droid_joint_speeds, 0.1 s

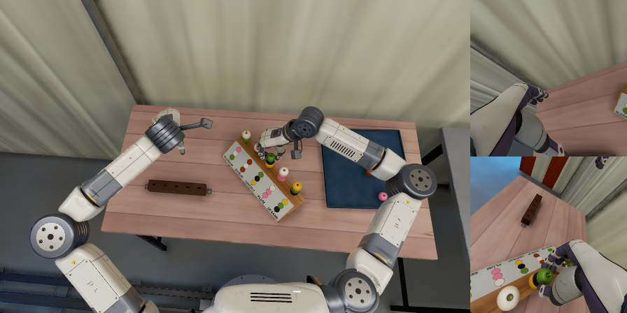R joints 85 55 -81 100 104 -67 -17, 531 -189 160, -15 -2 -99, 48 87 -9, 24, tips 15 25 125, 24 65 126, 6 64 125, -10 43 56, -22 42 51. L joints 109 31 -89 93 -106 82 -116, 616 91 306, 0 0 -100, -100 0 0, 96, tips 15 12 123, 21 -106 124, 4 -106 125, -13 -107 122, -28 -104 102. Torso joints 645. Base. Camera 128 25 1151, 40 -9 -91, -25 -97 -2

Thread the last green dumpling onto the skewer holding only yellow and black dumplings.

[0.00, 0.00, 0.00, -0.01, 0.00, 0.00, -0.01, 0.91, 0.000, 0.000, 0.000, 0.000, 0.000, 0.000, 0.000, 0.000, 0.000, 0.000, 0.000, 0.000, 0.000, 0.000, 0.000, 0.00, -0.01, 0.00, -0.01, 0.00, 0.00, 0.00, 0.00, 0.000, 0.000, 0.000, 0.000, 0.000, 0.000, 0.000, 0.000, 0.000, 0.000, 0.000, 0.000, 0.000, 0.000, 0.000, 0.000, 0.000, 0.000, 0.00]
